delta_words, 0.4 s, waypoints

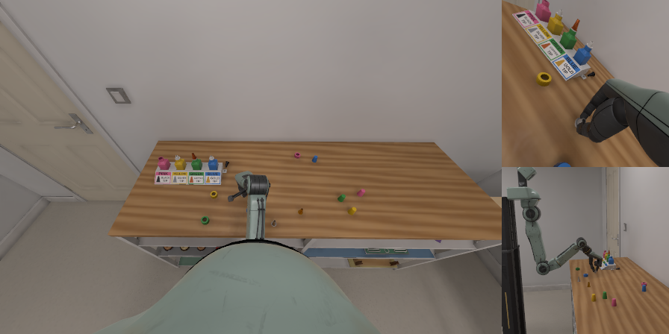R -39 716 432, 0 100 0, -34 0 94, 0, tips 19 41 149, 22 69 151, 8 52 79, -13 50 71. Base. Head 5 50. Camera 758, 0 77 64, 100 0 0

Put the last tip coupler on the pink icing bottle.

R left 59 up 32 away 23 ccw 1t501510496i501489496m500501497r500501497 E501500
